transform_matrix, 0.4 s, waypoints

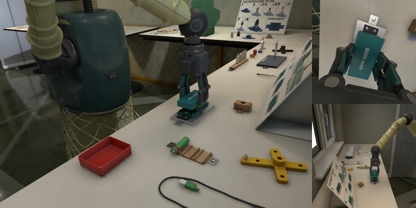R 681 37 64, 1 0 -100, 97 22 1, 55. Camera 1192 -509 388, -72 55 -42, 63 78 -6
matrix: -0.224 0.975 0.009 0.681 0.975 0.224 0.002 0.037 0.000 0.009 -1.000 0.064; gripper: 0.055

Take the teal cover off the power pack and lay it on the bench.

matrix: -0.224 0.975 0.008 0.736 0.975 0.224 0.001 0.046 0.000 0.008 -1.000 0.081; gripper: 0.044
